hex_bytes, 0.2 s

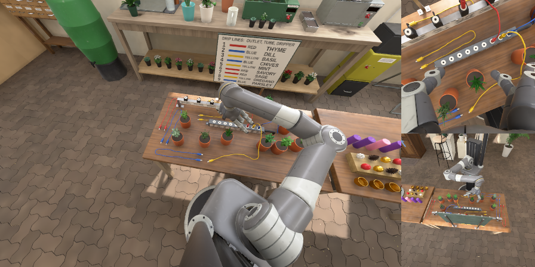R 178 655 477, 21 94 27, 80 -1 -60, 105, tips 0 -65 176, 30 123 159, 0 63 178, -30 124 157. Base. Head 35 61. Camera 858, 0 87 49, 100 0 0

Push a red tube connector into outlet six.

7118B47B181762D7E64F0800800800800800800800800800800800800800800800800800
